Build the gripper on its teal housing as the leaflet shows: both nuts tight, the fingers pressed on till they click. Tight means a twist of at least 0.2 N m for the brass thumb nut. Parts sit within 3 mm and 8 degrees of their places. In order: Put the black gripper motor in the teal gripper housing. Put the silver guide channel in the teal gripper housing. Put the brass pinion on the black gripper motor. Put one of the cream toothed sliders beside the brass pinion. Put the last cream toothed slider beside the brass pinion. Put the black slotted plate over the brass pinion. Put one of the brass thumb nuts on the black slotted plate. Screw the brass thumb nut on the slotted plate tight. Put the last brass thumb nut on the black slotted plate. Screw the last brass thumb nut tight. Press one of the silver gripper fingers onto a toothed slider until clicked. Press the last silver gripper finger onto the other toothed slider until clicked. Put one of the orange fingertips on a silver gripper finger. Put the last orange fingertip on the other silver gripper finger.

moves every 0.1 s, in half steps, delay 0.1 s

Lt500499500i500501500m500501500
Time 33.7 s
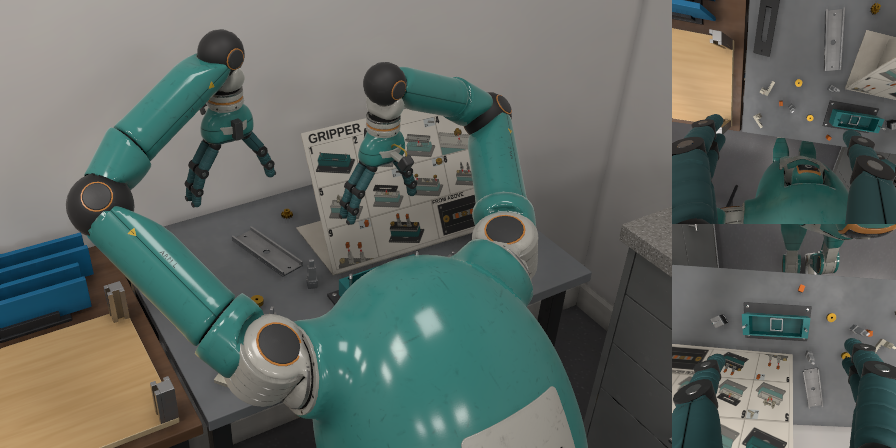C535 R521705560500600500418500443126t500425646i512574647m488574647e574682599 L457683542501600501582499557126t500575645i512426647m488426647e417661490

R502492504500498500500 Lt500491500i500509500m500509500
R506480510500494500500e516482494 Lt500488500i500512500m500512500
R515480528500474500500e542478491 Lt500489500i500511500m500511500
R529494553500444500500e566494491 Lt500491500i500511500m500511500
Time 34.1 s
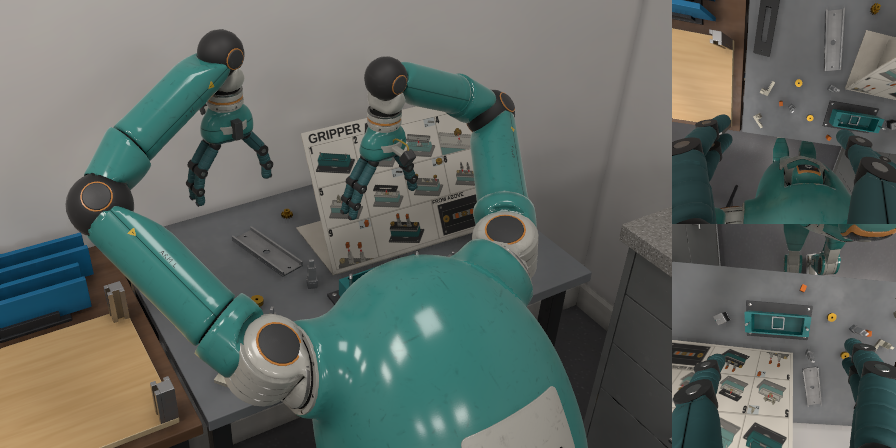C535 R522702562500600500421500439126t500425646i512574647m488574647e575680599 L456683542501600501582499557113t500566646i512436647m488436647e417661490

R543512567500424500500e582512492 Lt500493500i500511500m500511500
R551524567500416500500e586520488 Lt500494500i500511500m500511500
R559530557500414500500e597516478 Lt500494500i500511500m500511500
R569532544500412500500e601510466 Lt500494500i500511500m500511500
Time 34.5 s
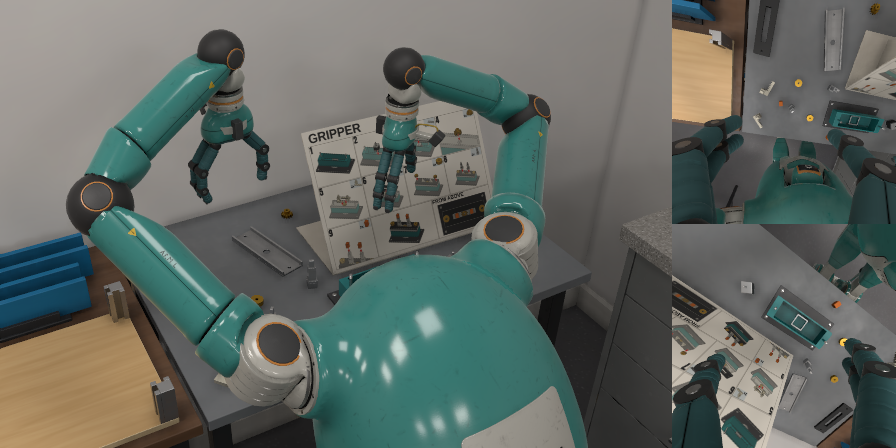C535 R532706576500600499466499406126t500425646i512574647m488574647e592682596 L457683542501600500582499557092t500557646i512448647m488448647e417661490

R575530532502412500500e603506456 Lt500493500i500511500m500511500
R578532520502414500500 Lt500492500i500511500m500511500
R570534512500430498500 Lt500491500i500512500m500512500
R554538505500456498500 Lt500491500i500511500m500511500
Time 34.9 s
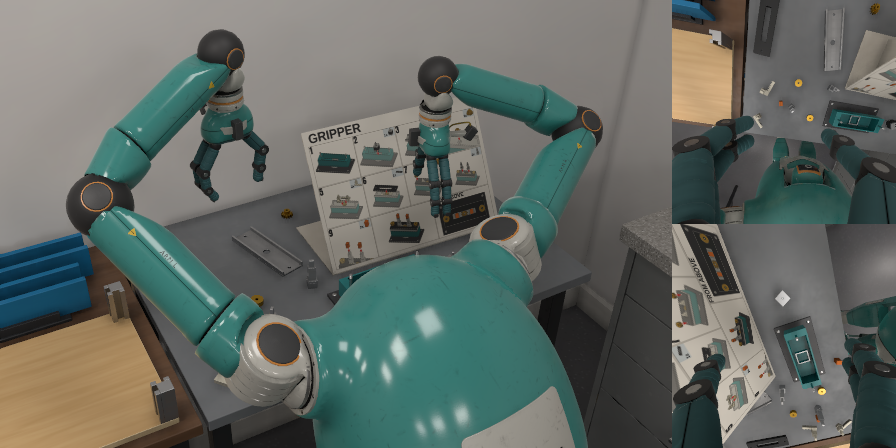C535 R548713582500600500528500404126t500425646i512574647m488574647e614683587 L457683542501600501582499557071t500549646i512461647m488461647e417661490

R532534503500478500500 Lt500491500i500505500m500505500
R512522502 Lt500491500i500504500m500504500
R502510502 Lt500489500
Lt500497499i500505499m500505499
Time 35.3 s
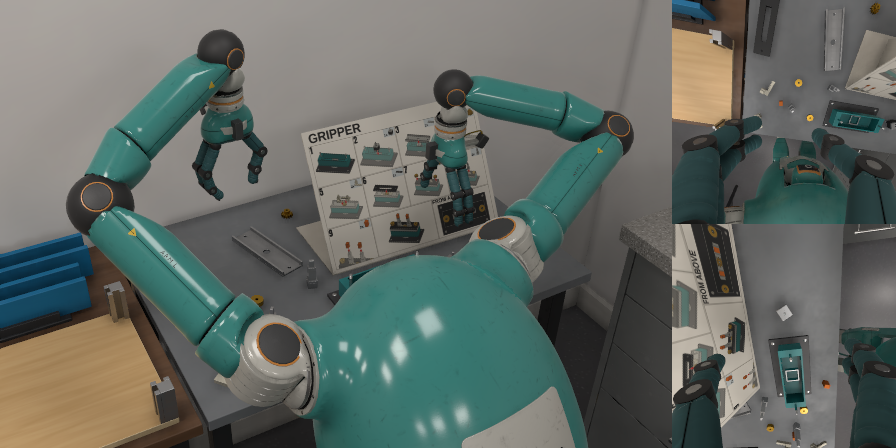C535 R554719582500600500542500409126t500425646i512574647m488574647e625681577 L457683542501600501582499557053t500538646i512468647m488468647e417661490

Lt500488497i500512497m500512497
Lt500496499i500503499m500503499
Lt500497500i500498500m500498500
Lt500502501 B500500496
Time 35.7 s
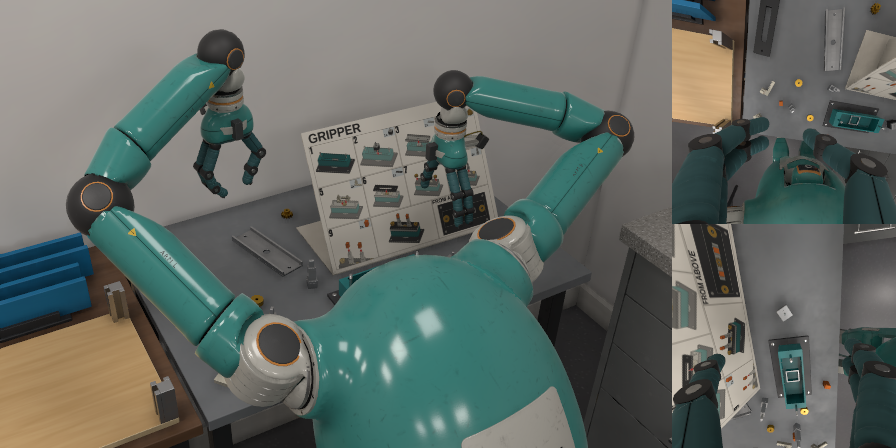C535 R554719583500600500542500409126t500425646i512574647m488574647e625681577 L457683542501600500582499557037t500529644i512476645m488476645e417661490

Li500496501m500496501 B502499486
B503498473
B505497460
B506496448
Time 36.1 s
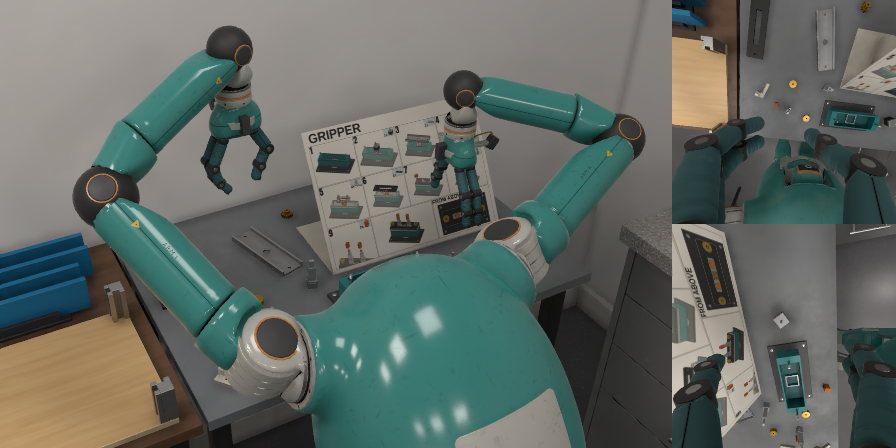C535 R560719582500600500537500407126t500425646i512574647m488574647e630681574 L461683548501600501585499553043t500531645i512471646m488471646e418661495

R500500500 B507495439
B507494432
B508493428
B508494426
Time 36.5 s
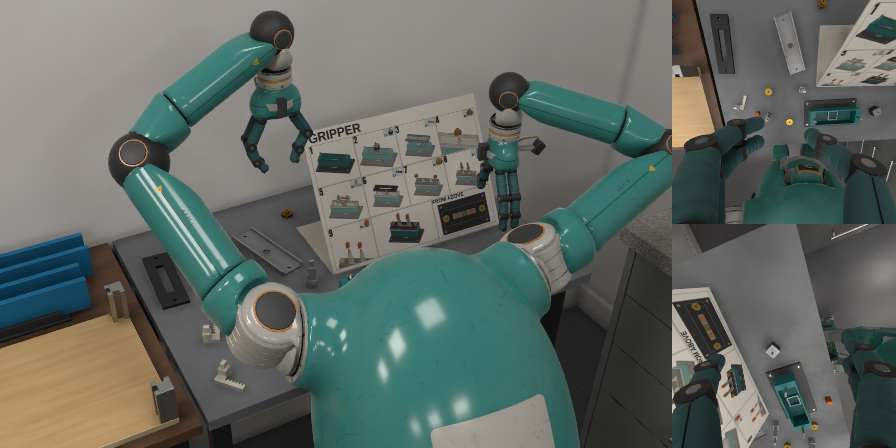C535 R582719580500600500518500402126t500425646i512574647m488574647e647681559 L478683565501600500594499535043t500531645i512470646m488470646e425661520

B508494427
B507494430
B507495437
B506496446
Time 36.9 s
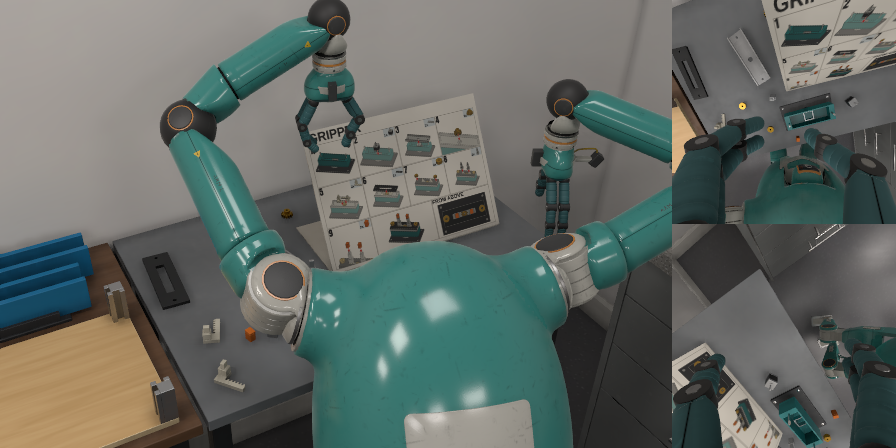C535 R606719572500600500496500400126t500425646i512574647m488574647e665681537 L501683580501600500599499514043t500531645i512470646m488470646e440661548

B505497456
B504497468
B502498482
hold
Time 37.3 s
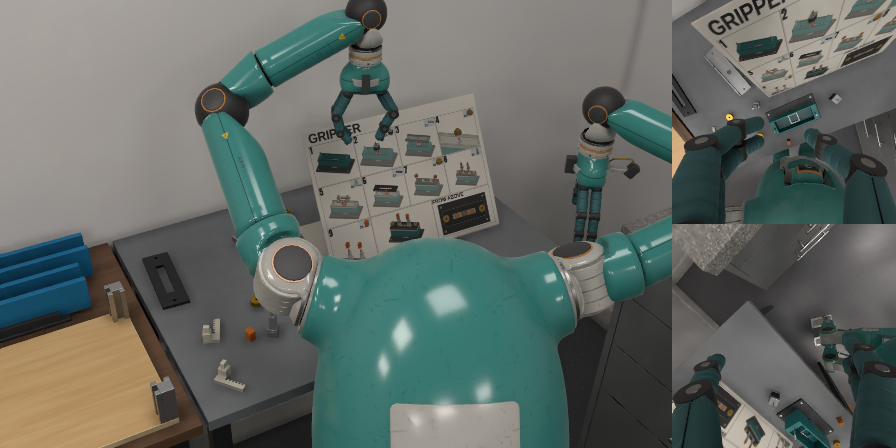C535 R618719565500600500484500401126t500425646i512574647m488574647e674681522 L515683586501600500600499502043t500531645i512470646m488471646e452661564

hold
hold
hold
hold
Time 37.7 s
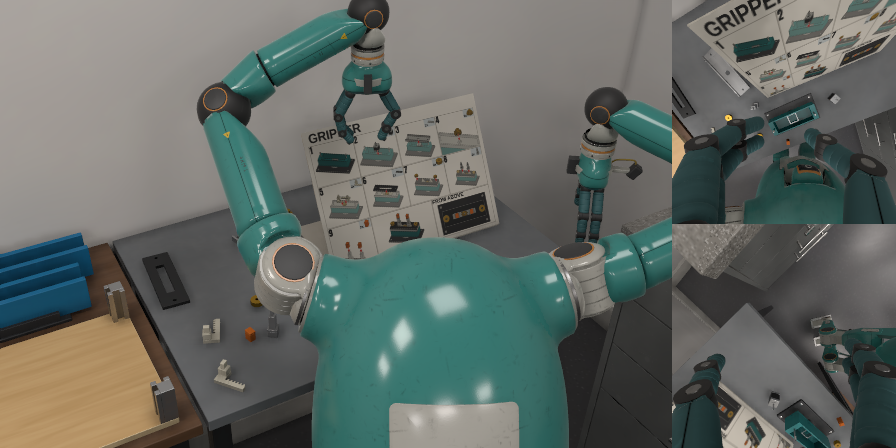C535 R618719565500600500484500401126t500425646i512574647m488574647e674681521 L515683586501600500600499502043t500531645i512470646m488470646e453661564

hold
hold
L512498500500498500500
L526500499500494500500e518482496
L548534499500478500500e522484498
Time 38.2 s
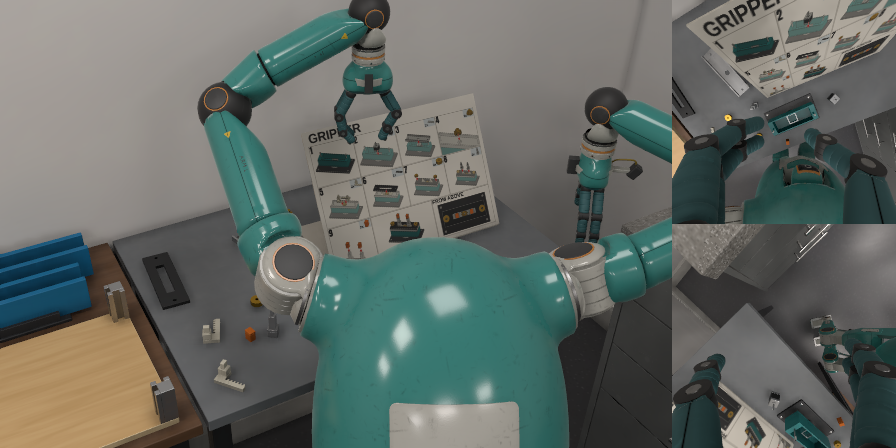C535 R618719565500600500484500401126t500425646i512574647m488574647e674681521 L516683586501600500600499502043t500531645i512470646m488470646e454660565

L564570497502464500500e526500511
L570594498500456500500e534514523
L572600498500454498500
L572602498500452498500
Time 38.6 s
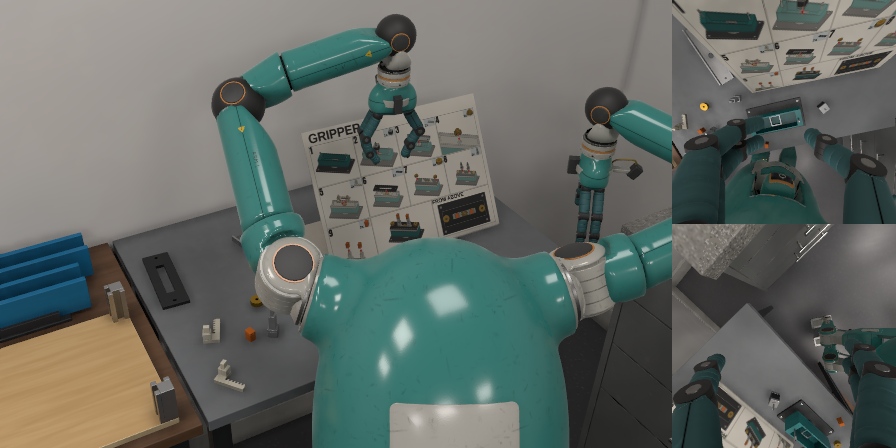C535 R618719565500600500484500401126t500425646i512574647m488574647e674681521 L528696585500600500597500526044t500531645i512470646m488470646e460660567

L572602498502452500500
L572602498502452500500
L572602496500454498500
L570600496500454498500
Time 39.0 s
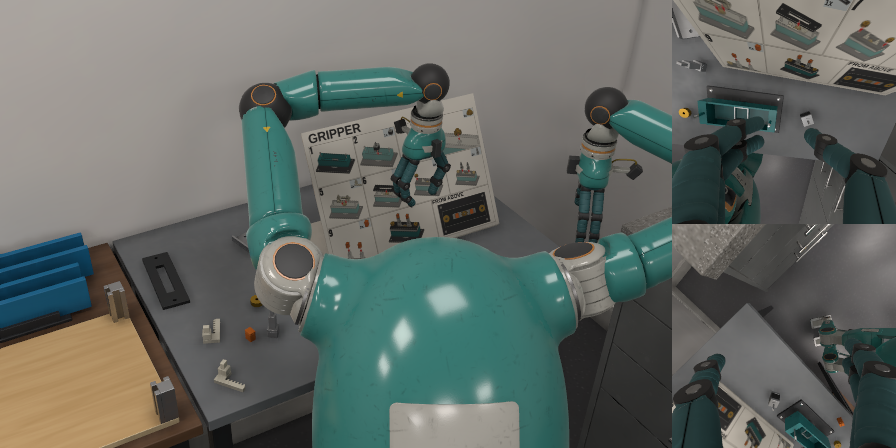C535 R618719565500600499484499401126t500425646i512574647m488574647e674681521 L544719585500600501581500559044t500531645i512470646m488470646e471665573

L566598497502456498500
L550586499502466498500
L534570499500480500500
L518544498500492500500
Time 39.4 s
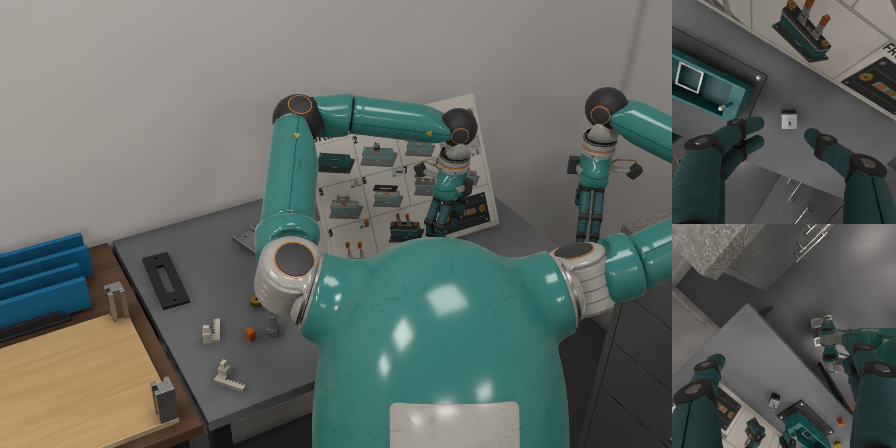C535 R618719565500600499484499401126t500425646i512574647m488574647e674681521 L558740584500600501559500581044t500531645i512470646m488470646e485673577

L506522500
L500508500
L500502500500500498500
hold
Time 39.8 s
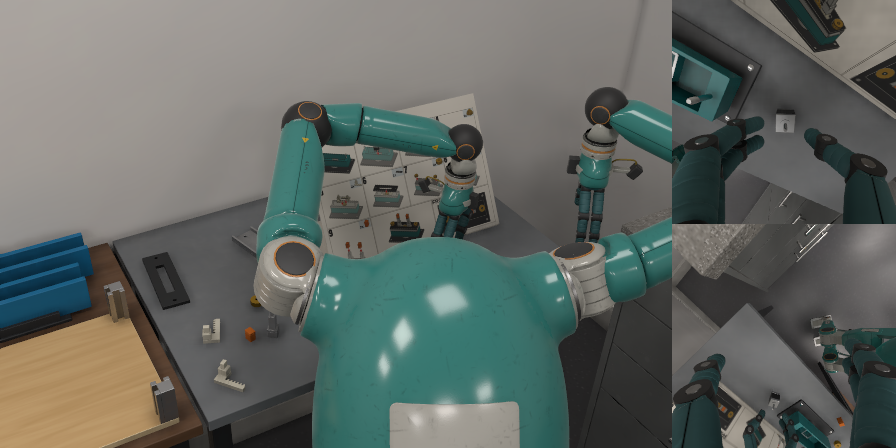C535 R618719565500600500484500401126t500425646i512574647m488574647e674681521 L561746584500600500556500583044t500531645i512470646m488470646e488677578

hold
hold
L502508500
L504520500
L506532500500498502500
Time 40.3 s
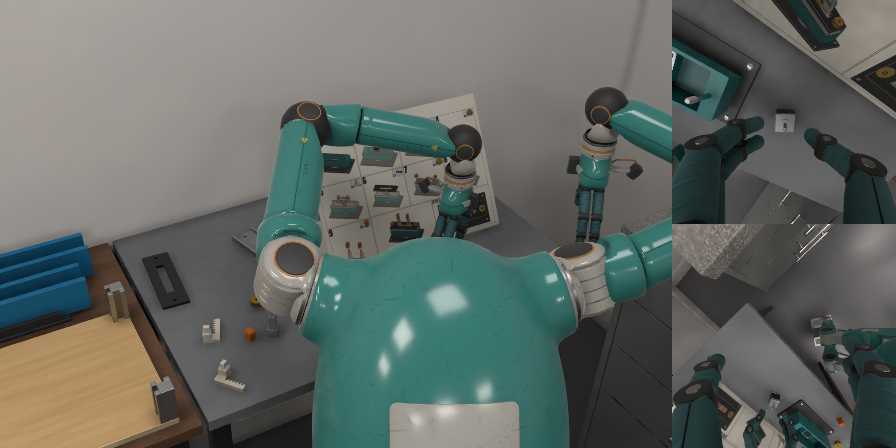C535 R618719565500600500484500401126t500425646i512574647m488574647e674681521 L561747585501600500556499583044t500531645i512470646m488470646e487677579

L504538500
L502536500
L500530500
L500520500
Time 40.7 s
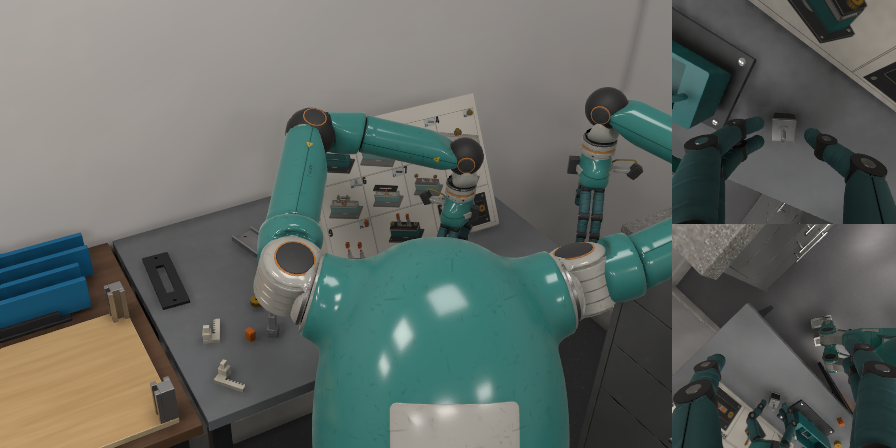C535 R618719565500600499484499401126t500425646i512574647m488574647e674681521 L562754585500600500555500583044t500531645i512470646m488470646e489681580

L500510500
L500504500
hold
hold
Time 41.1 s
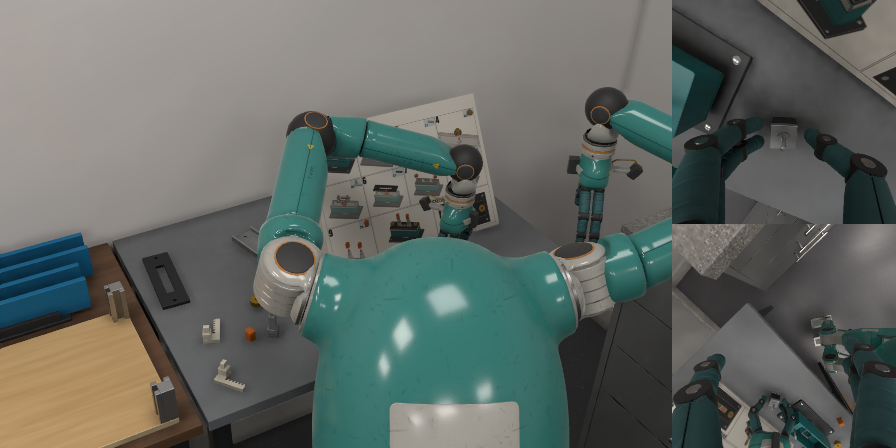C535 R618719565500600500484500401126t500425646i512574647m488574647e674681521 L562757585500600500555500583044t500531645i512470646m488470646e489683580

hold
Lt500495500i500505500m500505500
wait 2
Lt500496500i500505500m500505500
Lt500496500i500505500m500505500
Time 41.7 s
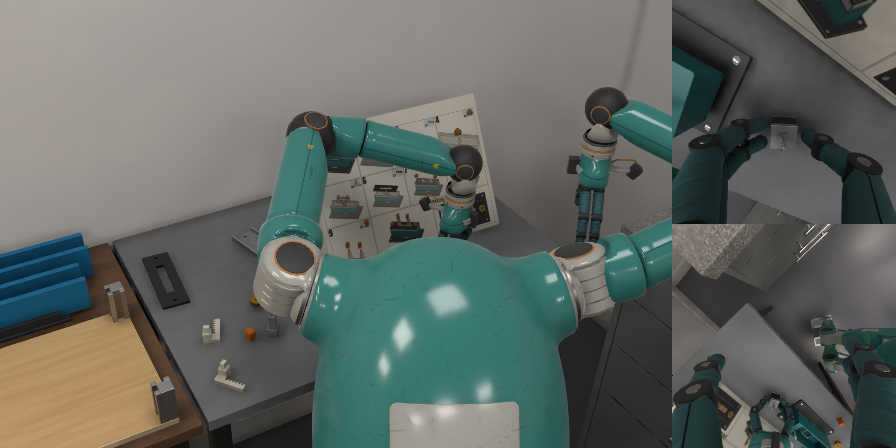C535 R618719565500600500484499401126t500425646i512574647m488574647e674681521 L562757585500600500555500583035t500527645i512475646m488475646e489683580

Lt500496500
Lt500496500i500505500m500505500
Lt500496500i500505500m500505500
Lt500501500i500501500m500501500
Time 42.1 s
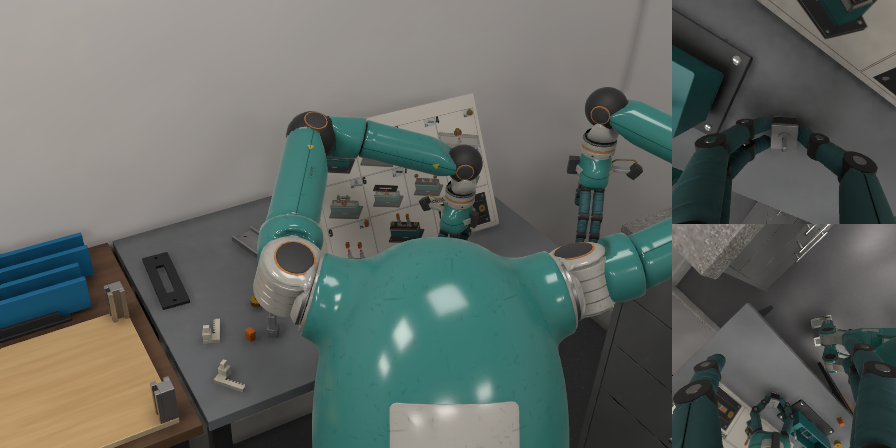C535 R618719565500600500484500401126t500425646i512574647m488574647e674681521 L562757585500600500555500583026t500522645i512480647m488480647e489683580

Lt500490497i500507498m500507498
Lt500480491i500514494m500514494
Lt500472487i500520491m500520491
Lt500474488
Li500521492m500521492
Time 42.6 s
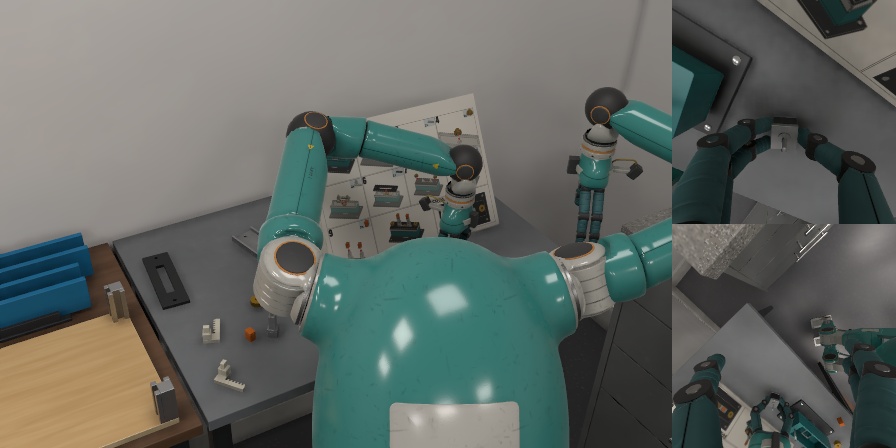C535 R618719565500600499484499401126t500425646i512574647m488574647e674681521 L562757585500600500555500583022t500520644i512481646m488481646e489683580

hold
Li500520492
hold
L500490500
L500472500
L500444500
L500414500498502500500
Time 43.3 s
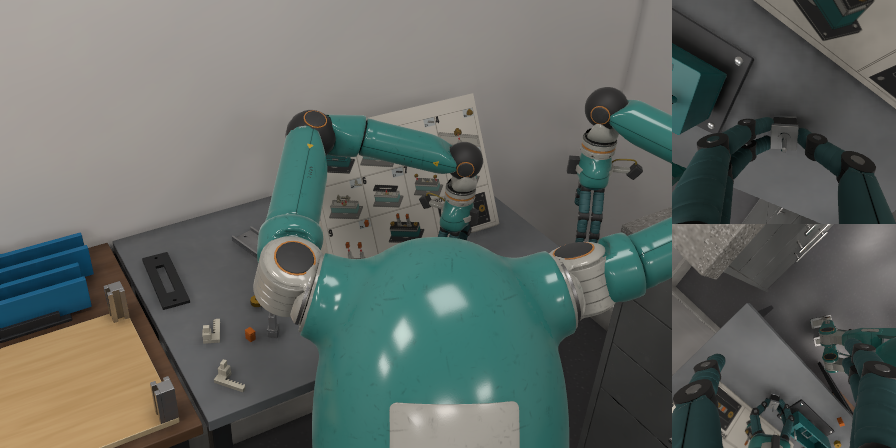C535 R618719565500600499484499401126t500425646i512574647m488574647e674681521 L562755585500600500555500583022t500520644i512481646m488481646e489681580

L488400494498510500500
L464404479500522500500
L437426465500530500500
L413458452498534500500
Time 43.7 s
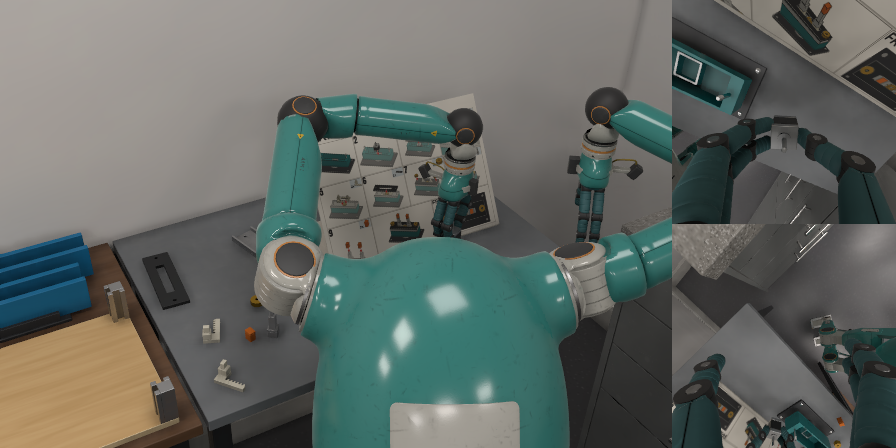C535 R618719565500600499484499401126t500425646i512574647m488574647e674681520 L558735583500600500562500578022t500520644i512481646m488481646e484672577

L401484446498534502500e402486482
L397498442498532502500e402494478
L405516444498530502500e408508480
L417546452498526502500e420526486
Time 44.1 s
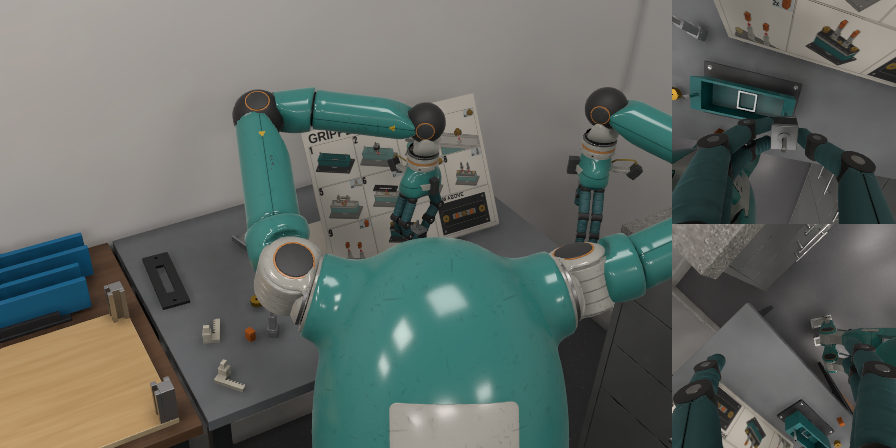C535 R618719565500600499484499401126t500425646i512574647m488574647e674681520 L538729571500600500580500560022t500520644i512481646m488481646e464669573

L441566467498518500500e446534493
L470570483498508500500e478534504
L492556494
L500532498
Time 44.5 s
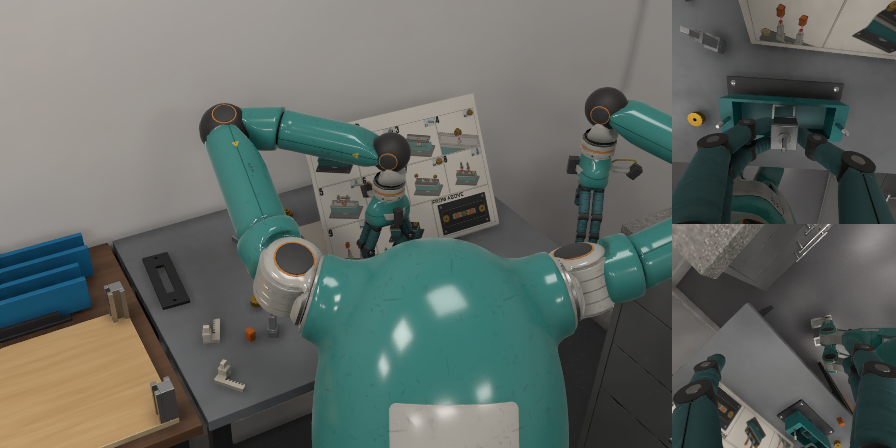C535 R618719565500600500484499401126t500425646i512574647m488574647e674681521 L525742564500600500587500549022t500520644i512481646m488481646e451675571

L500514500
hold
hold
hold
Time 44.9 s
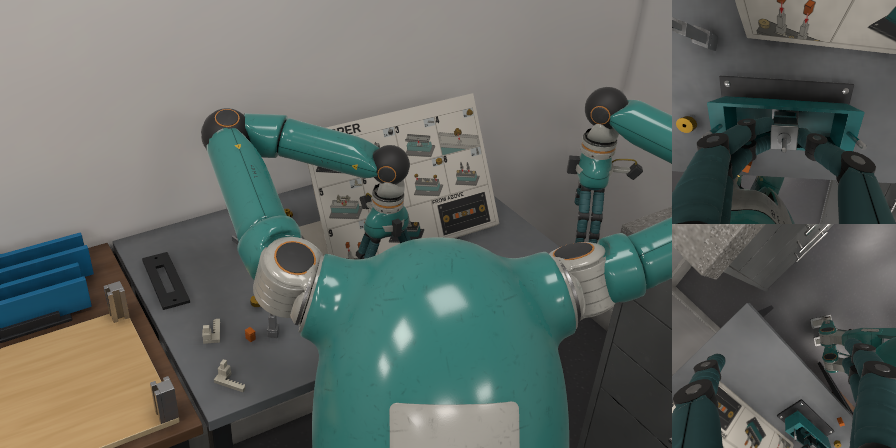C535 R618719565500600499484499401126t500425646i512574647m488574647e674681521 L525746564500600499587501549022t500520644i512481646m488481646e452677572

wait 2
L500502500
L500506502500502502500
L500508502
L500508500
L500508500
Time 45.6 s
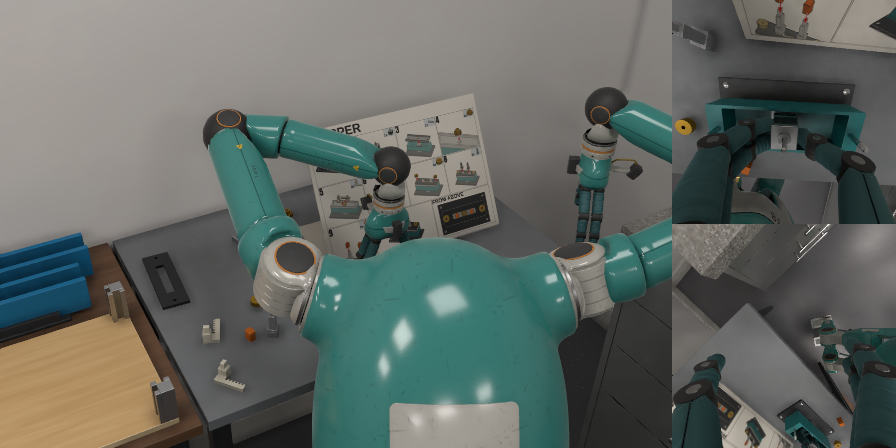C535 R618719565500600499484499401126t500425646i512574647m488574647e674681521 L525747564499600499588501548022t500520644i512481646m488481646e452678573

L500510500
L500510500
L500508500
L500508500
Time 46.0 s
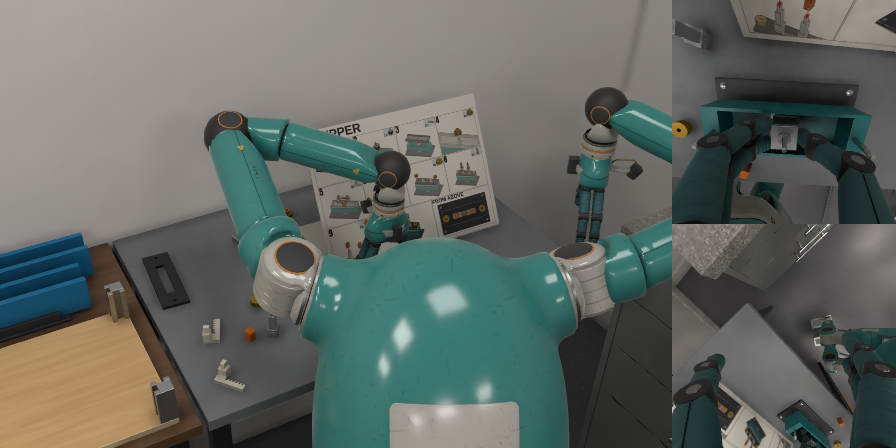C535 R618719565500600499484499401126t500425646i512574647m488574647e674681521 L525749564499600499588501548022t500520644i512481646m488481646e453679573

L500508500
L500506500
hold
L500502500
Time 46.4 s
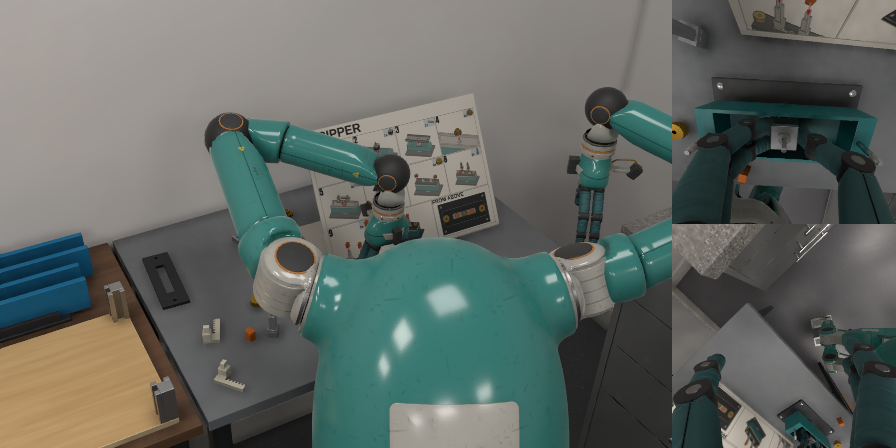C535 R618719565500600500484500401126t500425646i512574647m488574647e674681521 L525751564499600499588501548022t500520644i512481646m488481646e453680574

hold
hold
L500500500
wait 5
Lt500487495i500511496m500511496
Lt500499500i500501500m500501500
Lt500502500i500499500m500499500
Lt500503500i500497500m500497500
Lt500503500i500496500m500496500
Lt500506500i500493500m500493500
hold
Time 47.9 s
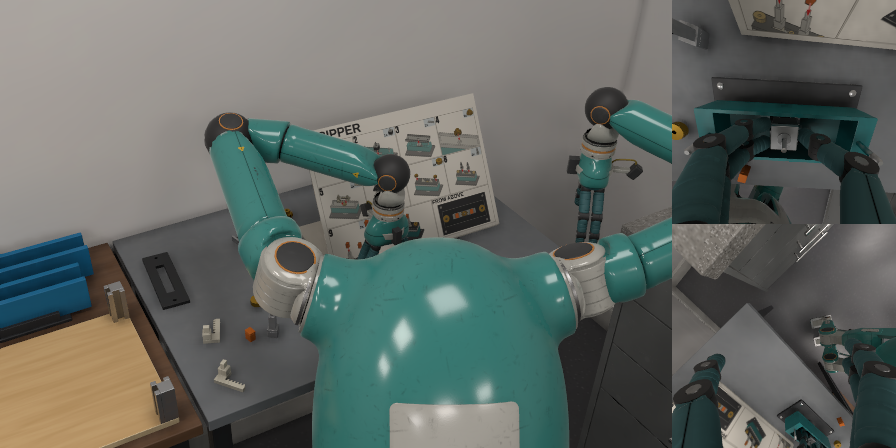C535 R618719565500600499484499401126t500425646i512574647m488574647e674681521 L525751564499600499588501548029t500524645i512477646m488477646e453680574

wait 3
Lt500500501
hold
hold
L500482500t500509500i500491500m500491500
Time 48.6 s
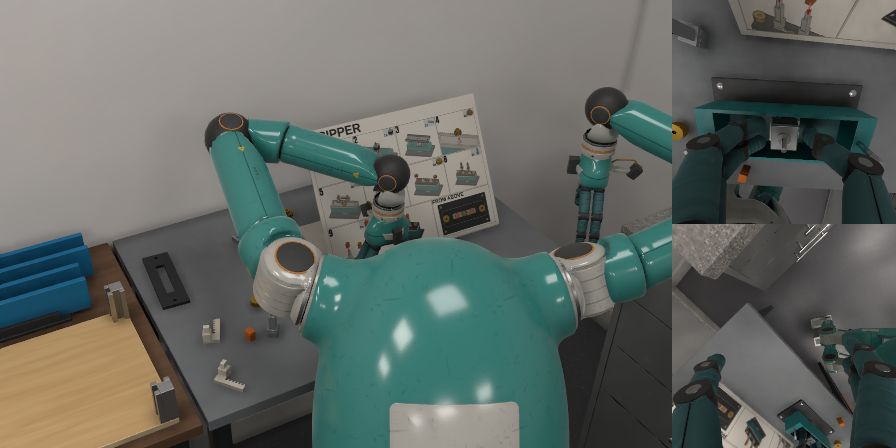C535 R618719565500600500484499401126t500425646i512574647m488574647e674681521 L525751564499600499588501548039t500529646i512472646m488472647e453680574

L498458500t500516500i500484500m500484500
L486428500
L464414499i500490500
L426438500
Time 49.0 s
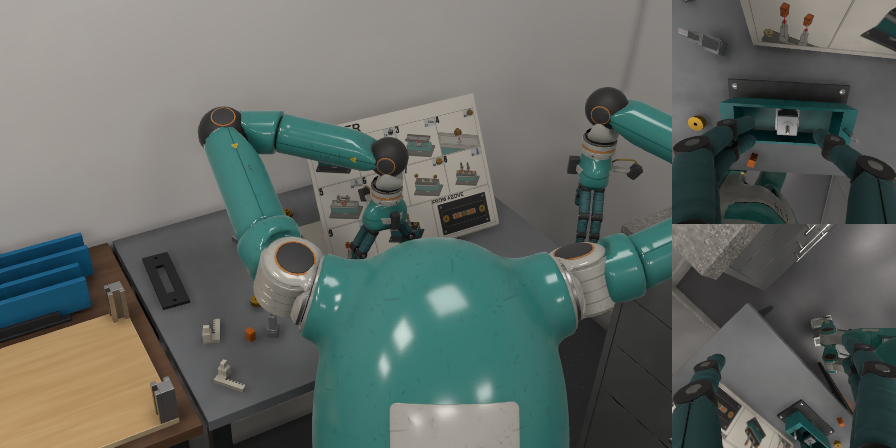C535 R618719565500600499484499401126t500425646i512574647m488574647e674681521 L523740564499600500588501548067t500543646i512459647m488459647e451676571

L392476502e392500428
L376506505t500501500e384516413
L376518511500496500500e392526404
L383522529500490500500
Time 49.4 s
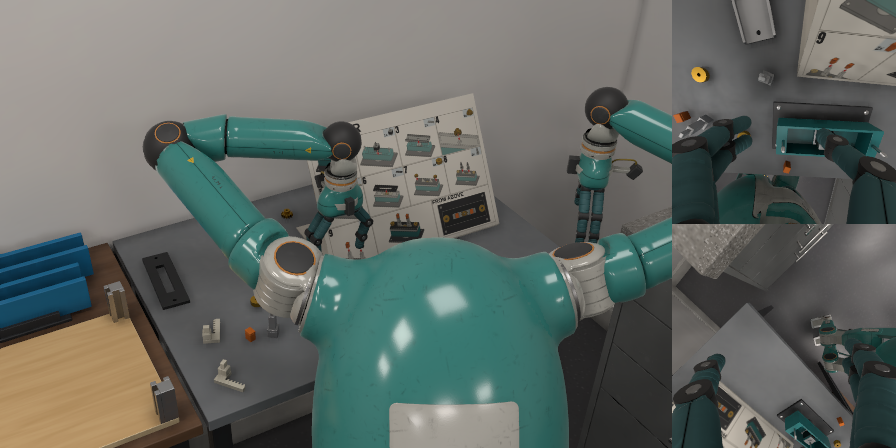C535 R618719565500600500484500401126t500425646i512574647m488574647e674681520 L499735565500600500587501548071t500545646i512456647m488457647e429675556

L391522552500484502500
L404522576500480502500
L418524590500480500500
L432524601502480500500
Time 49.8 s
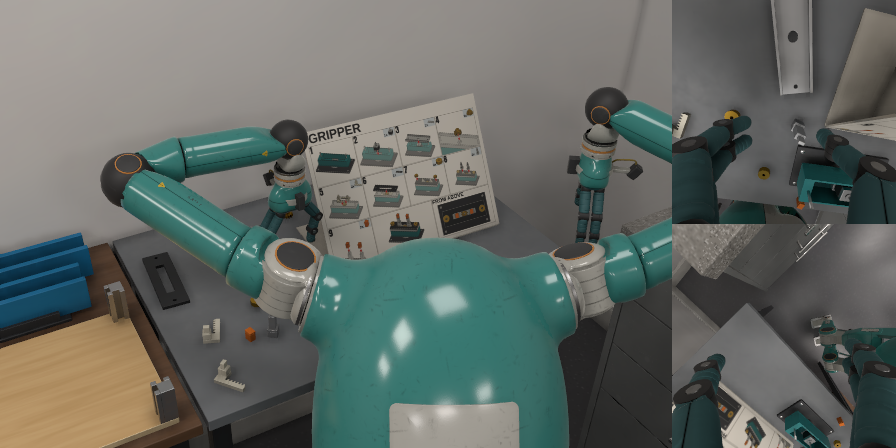C535 R618719565500600500484500401126t500425646i512574647m488574647e674681520 L477740577500600499581500559071t500545646i512456647m488457647e414681539

L442526603502482500500e506512518
L454532587502488502500e511510526
L469534563502492502500e510510522
L485528536
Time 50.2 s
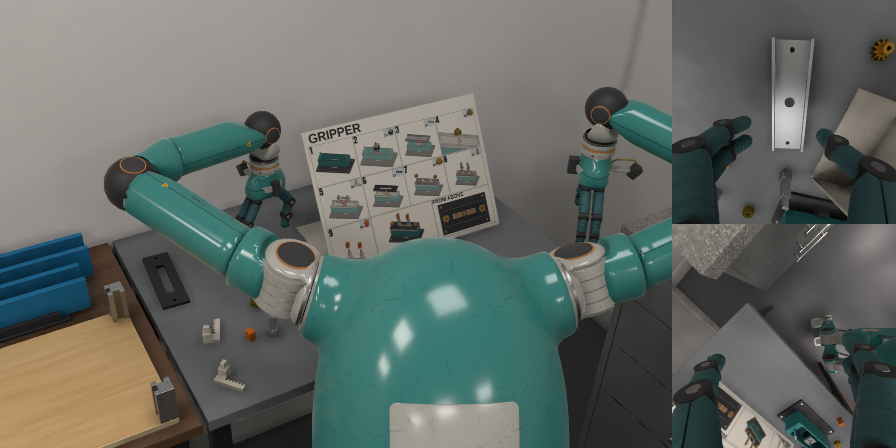C535 R618719565500600500484500401126t500425646i512574647m488574647e674681521 L464746597500600499574500568071t500545646i512456647m488457647e414684541

L496516514
L502508504
L502502500
hold
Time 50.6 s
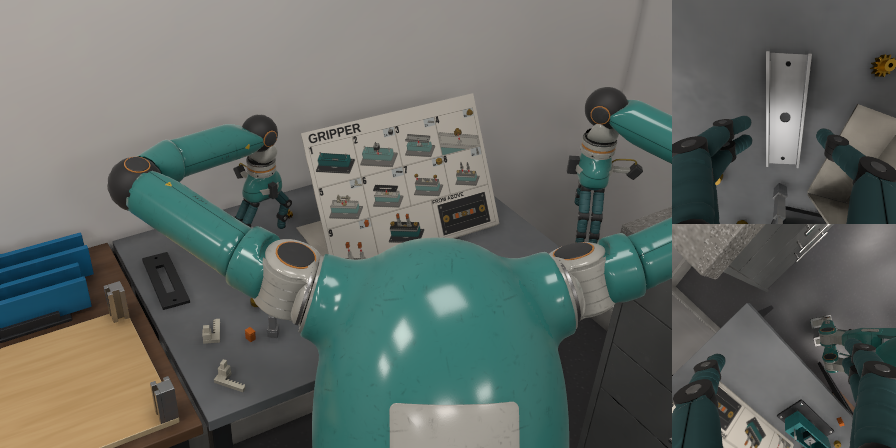C535 R618719565500600500484500401126t500425646i512574647m488574647e674681521 L463750600500600500573500568071t500545646i512456647m488457647e415686544

hold
hold
L500510502
L500520502502498500500
L500532502
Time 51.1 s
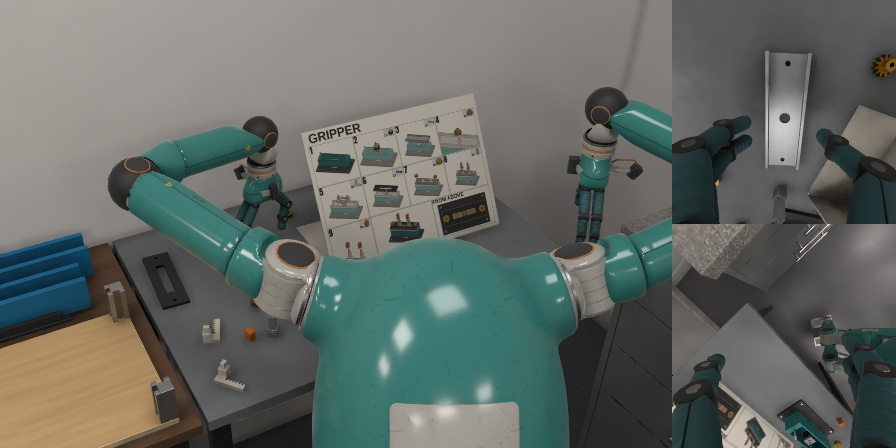C535 R618719565500600500484500401126t500425646i512574647m488574647e674681521 L463751600500600500573500569071t500545646i512456647m488457647e415686544

L500538502
L500536500
L500530500
L502520500
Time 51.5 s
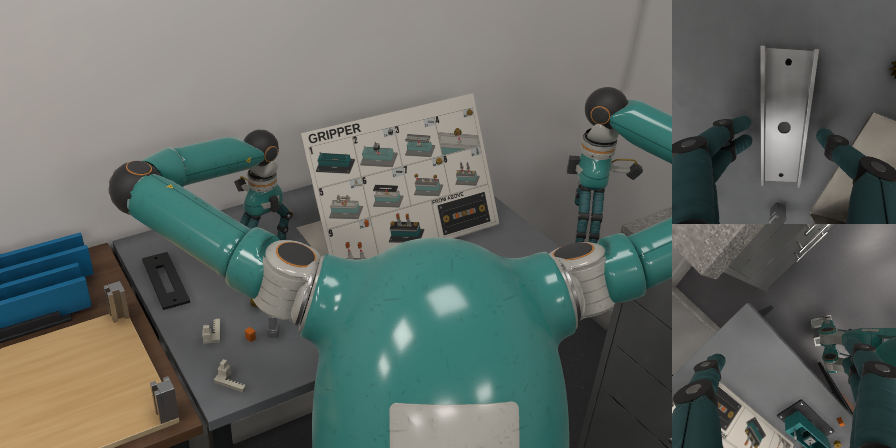C535 R618719565500600499484499401126t500425646i512574647m488574647e674681521 L463758601500600501572500569071t500545646i512456647m488457647e415688544

L500512500
L500504500
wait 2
Lt500495500i500505500m500505500
hold
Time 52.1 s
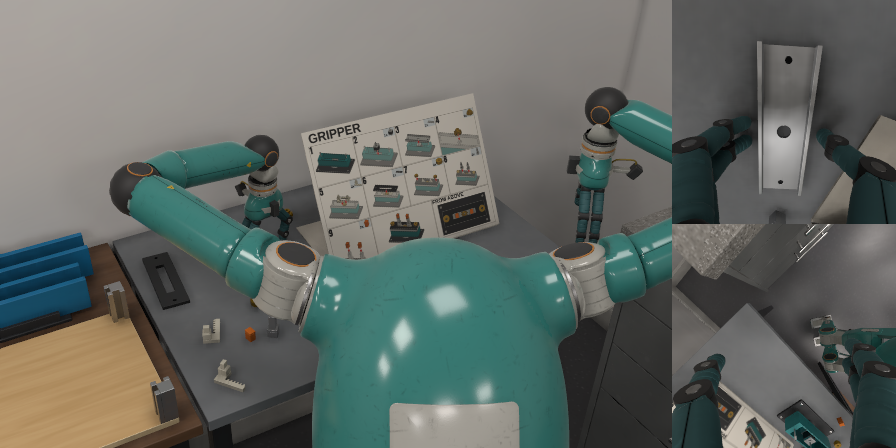C535 R618719565500600500484499401126t500425646i512574647m488574647e674681521 L463761601500600501572499569071t500545646i512456647m488457647e415689545

Li500505500m500505500
Lt500495500i500505500m500505500
Lt500495500i500505500m500505500
Lt500495500i500505500m500505500
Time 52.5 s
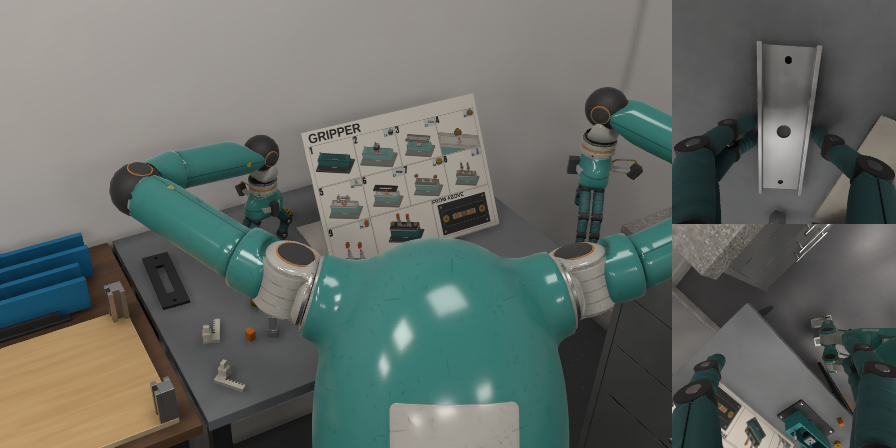C535 R618719565500600500484500401126t500425646i512574647m488574647e674681521 L463761601500600501572499569060t500539646i512462647m488462647e415689545

Lt500495500i500505500m500505500
Lt500495500i500505500m500501500
Lt500495499i500503500m500503500
Lt500486497i500510498m500510498
Lt500477493i500517496m500518496
Lt500476492i500519495m500520495
Lt500475492i500520495m500521495
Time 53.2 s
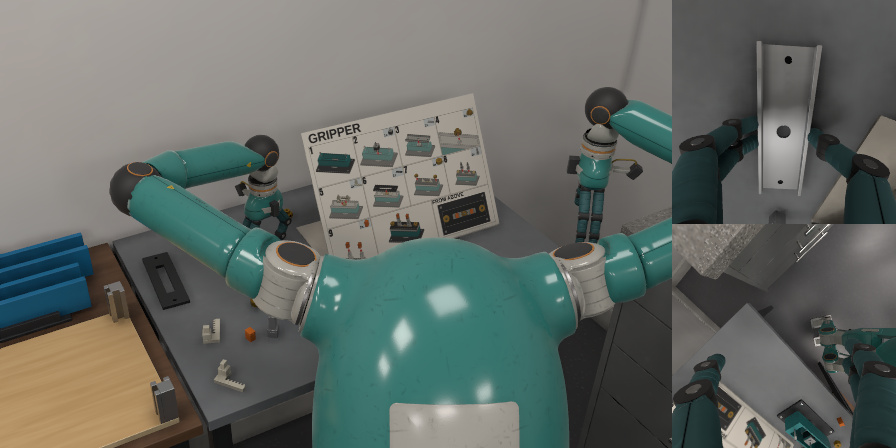C535 R618719565500600499484499401126t500425646i512574647m488574647e674681521 L463761601500600501572499569050t500534645i512466646m488466646e415689545

hold
Lt500476493
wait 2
L500482500
L500460500
L500428500500496500500
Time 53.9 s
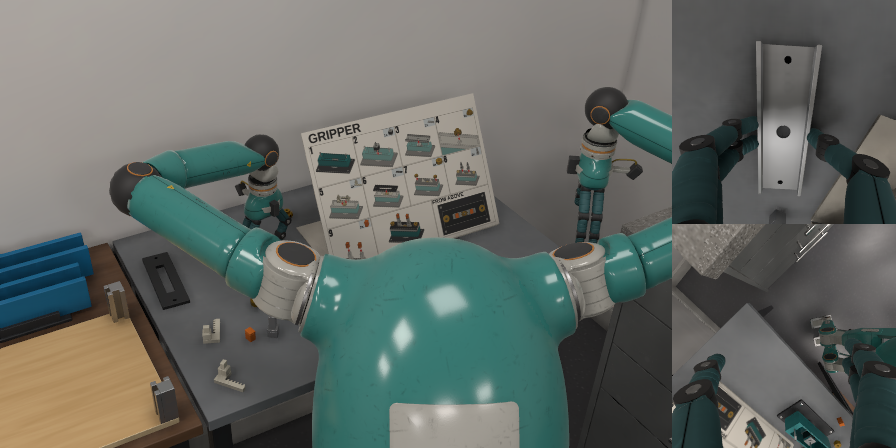C535 R618719565500600499484499401126t500425646i512574647m488574647e674681521 L463759601500600501572499569050t500533645i512466646m488466646e415689545

L502402496500490500500
L510394480500472500500e502464486
L525404461498452500500e502464486
L547436437498444500500e502476490
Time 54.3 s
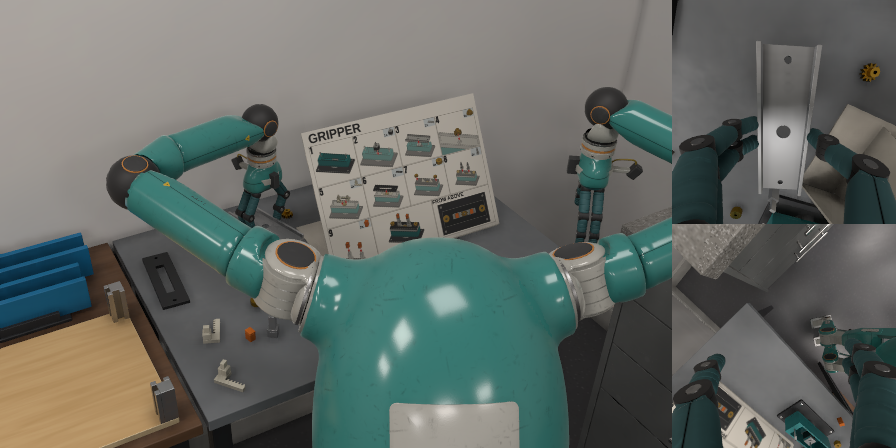C535 R618719565500600499484499401126t500425646i512574647m488574647e674681521 L464741599500600501565499576050t500533645i512466646m488466646e415683542

L568468421498442500500e506478496
L584484424498442500500
L597486436498444500500
L607488448498444500500
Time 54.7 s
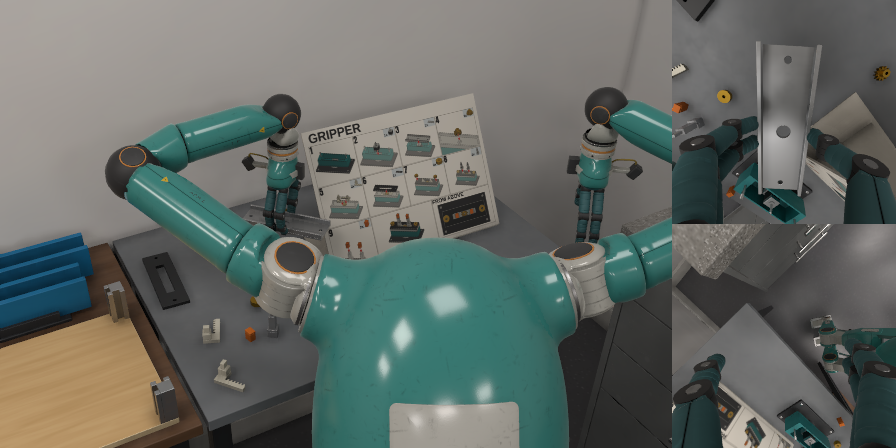C535 R618719565500600499484499401126t500425646i512574647m488574647e674681521 L478731584500600500527500596050t500533645i512466646m488466646e416678542

L611488454498442500500
L611488456498442500500
L611490458500442498500e583462558
L609500460500444498500e589460552
